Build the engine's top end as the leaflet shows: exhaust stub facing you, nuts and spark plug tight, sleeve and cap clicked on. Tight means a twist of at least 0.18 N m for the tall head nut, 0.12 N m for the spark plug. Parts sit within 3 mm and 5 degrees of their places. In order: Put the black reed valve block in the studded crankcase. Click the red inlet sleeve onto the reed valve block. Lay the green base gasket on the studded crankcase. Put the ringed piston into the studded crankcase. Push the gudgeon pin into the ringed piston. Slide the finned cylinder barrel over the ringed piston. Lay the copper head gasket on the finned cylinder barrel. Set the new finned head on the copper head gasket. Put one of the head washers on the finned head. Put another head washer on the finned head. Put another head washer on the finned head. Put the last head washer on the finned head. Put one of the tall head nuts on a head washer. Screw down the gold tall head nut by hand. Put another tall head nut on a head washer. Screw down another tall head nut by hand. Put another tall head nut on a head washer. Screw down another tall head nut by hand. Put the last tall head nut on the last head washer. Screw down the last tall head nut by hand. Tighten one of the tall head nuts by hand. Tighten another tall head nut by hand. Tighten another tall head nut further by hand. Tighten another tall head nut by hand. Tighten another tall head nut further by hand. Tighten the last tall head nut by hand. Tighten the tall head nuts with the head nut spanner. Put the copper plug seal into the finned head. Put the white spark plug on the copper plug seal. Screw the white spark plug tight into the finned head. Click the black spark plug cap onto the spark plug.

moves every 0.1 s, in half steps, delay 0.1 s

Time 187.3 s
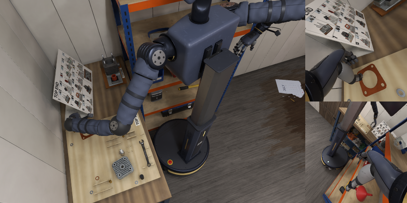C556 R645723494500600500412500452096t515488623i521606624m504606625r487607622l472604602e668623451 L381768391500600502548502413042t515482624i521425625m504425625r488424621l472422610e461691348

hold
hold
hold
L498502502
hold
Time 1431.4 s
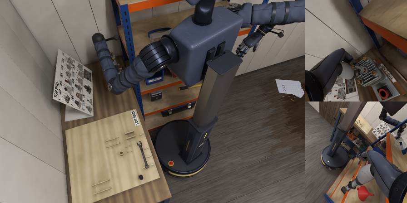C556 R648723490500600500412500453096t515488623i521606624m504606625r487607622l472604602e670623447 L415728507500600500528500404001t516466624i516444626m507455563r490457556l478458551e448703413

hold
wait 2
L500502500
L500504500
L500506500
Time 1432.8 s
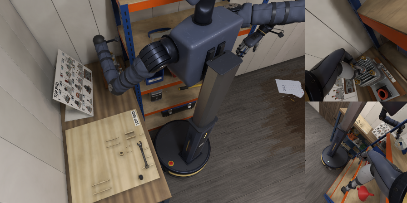C556 R648723490500600500412500453096t515488623i521606624m504606625r487607622l472604602e670623447 L415731507500600500528500404001t516466624i516444626m507455563r490457556l478458551e449704412

hold
L498500500
hold
hold
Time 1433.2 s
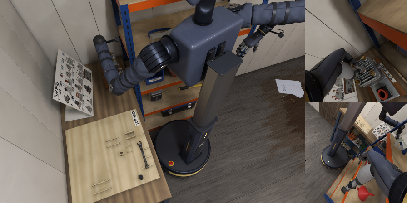C556 R649723490500600500412500453096t515488623i521606624m504606625r487607622l472604602e670623447 L415731507500600500528500404001t515466624i516444626m507455563r490457556l478458551e449704412

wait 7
L500502500
L500502500500502500500
L500502500500516500500
L500502500500530500500
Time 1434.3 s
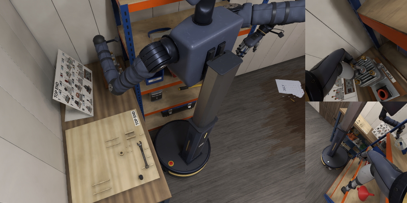C556 R649723490500600500412500453096t515488623i521606624m504606625r487607622l472604602e670623447 L415731507500600500527500404001t516466624i516444626m507455563r490457556l478458551e449704412

L500502500500536500500
L500502500500538498500
L500502500500538498500t499486495
L500502500500536500500
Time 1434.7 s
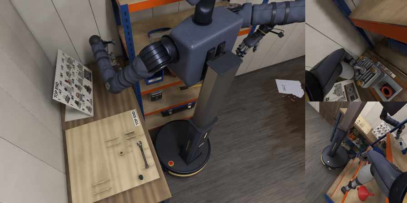C556 R648723490500600500412500453096t515488623i521606624m504606625r487607622l472604602e670623447 L415731507500600500502500400001t517466624i516444626m507455563r490457556l478458551e445700413

L500502500500536500500
L500502500500536500500
L500502500500536500500
L500502500500538500500
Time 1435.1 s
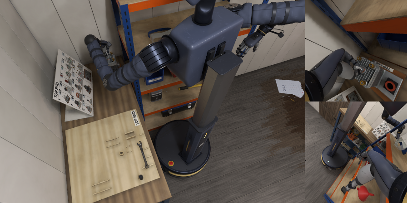C556 R649723490500600500412500453096t515488623i521606624m504606625r487607622l472604602e670623447 L415731507500600500475500403001t517466624i516444626m507455563r490457556l478458551e442697416

L502502501500538498500
L502502501500536498500
L500502500500536500500
L502502500500538500500
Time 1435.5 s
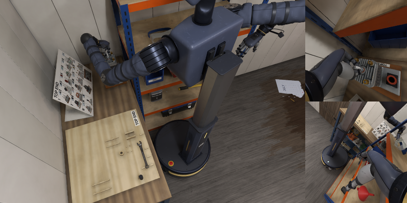C556 R648723490500600500412500453096t515488623i521606624m504606625r487607622l472604602e670623447 L416731507500600500449500414001t516466624i516444625m507455563r490457556l478458551e440692421

L502502501500538500500
L500502502500536500500
L500502502500536500500
L502502501500536500500
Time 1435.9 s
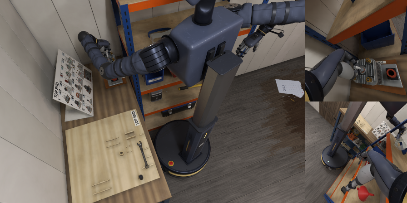C556 R648723490500600500412500453096t515488623i521606624m504606625r487607622l472604602e670623447 L416731507500600501427500431001t516466624i516444625m507455563r490457556l478458551e438687428

L502502501498536500500
L500504502498538500500
L502504501500538500500
L502502501500534500500t498486495
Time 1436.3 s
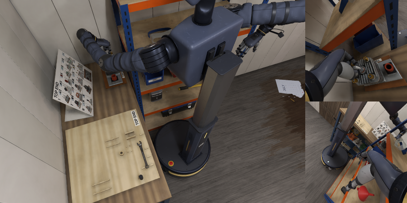C556 R648723490500600500412500453096t515488623i521606624m504606625r487607622l472604602e670623447 L416732507500600500411500454001t516466624i516445625m507455563r490457556l478458551e438680437

L502502501500520500500
hold
hold
L500502502498500500500
